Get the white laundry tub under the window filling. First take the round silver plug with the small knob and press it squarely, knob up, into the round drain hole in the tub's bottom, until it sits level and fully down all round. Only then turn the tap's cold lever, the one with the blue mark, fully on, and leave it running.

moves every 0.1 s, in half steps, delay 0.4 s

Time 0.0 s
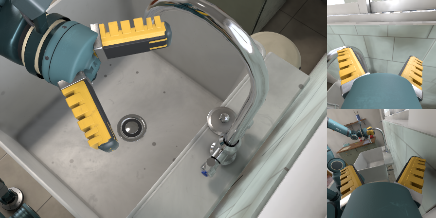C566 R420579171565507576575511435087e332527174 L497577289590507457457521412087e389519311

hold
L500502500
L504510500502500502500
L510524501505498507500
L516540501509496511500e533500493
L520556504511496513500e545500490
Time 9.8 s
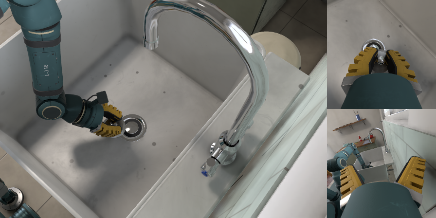C566 R420579171565507576575511435087e332527174 L468722339576565503506498400018e436611363

L496500502
hold
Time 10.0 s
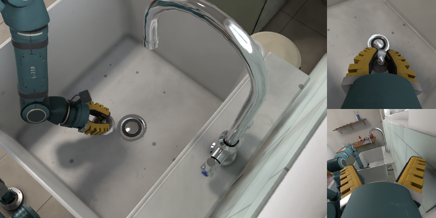C566 R420579171565507576575511435087e332527174 L463722340579561507509499400018e434613364

L500500500
hold
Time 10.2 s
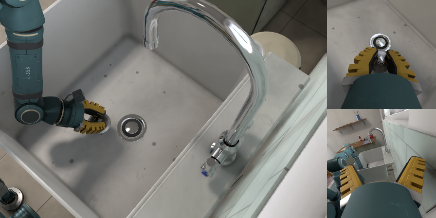C566 R420579171565507576575511435087e332527174 L461722341580559509511500401018e432615365

hold
L522506502
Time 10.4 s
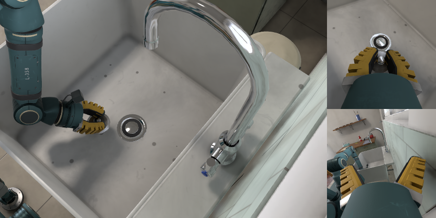C566 R420579171565507576575511435087e332527174 L460722341580559509511500401018e432615365

L544512504
L560516505
L566518506
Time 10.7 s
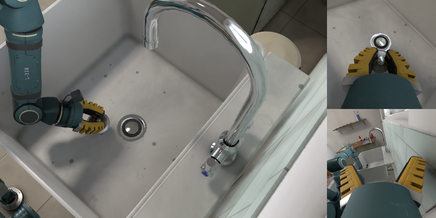C566 R420579171565507576575511435087e332527174 L460722341580559509511500401018e432615365

L566520506
L562524507
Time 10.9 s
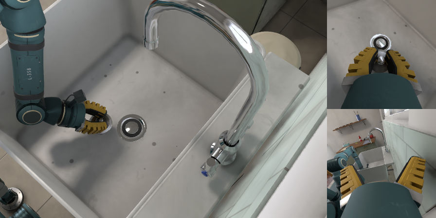C566 R420579171565507576575511435087e332527174 L463723342581559509511500401018e433615365

L548528504
L534530503
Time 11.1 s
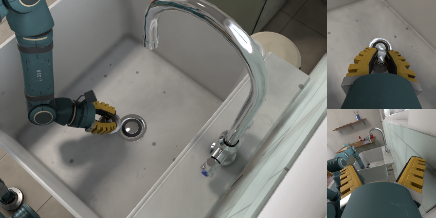C566 R420579171565507576575511435087e332527174 L472725342581559509511500401018e437616362

L518528502
L508526501
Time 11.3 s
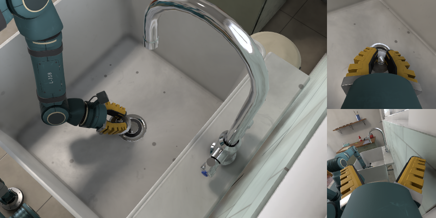C566 R420579171565507576575511435087e332527174 L479728343580559509511500401018e440617360

L502520500
L500514500
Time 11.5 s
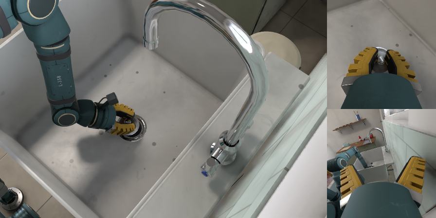C566 R420579171565507576575511435087e332527174 L482730343580559509511500401018e441619359

L500512500
L500512500
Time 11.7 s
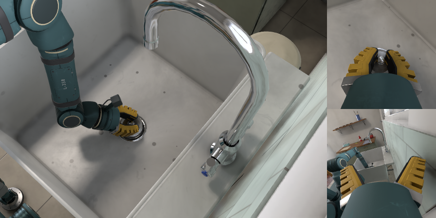C566 R420579171565507576575511435087e332527174 L484734343580559509511500401018e441623358

L500510500
L498510500e492510503
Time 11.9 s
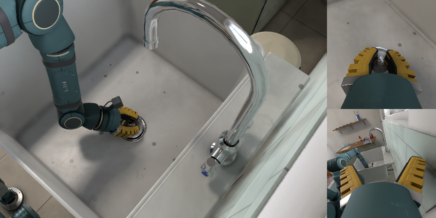C566 R420579171565507576575511435087e332527174 L484736343580559509511500401018e441625358

hold
hold
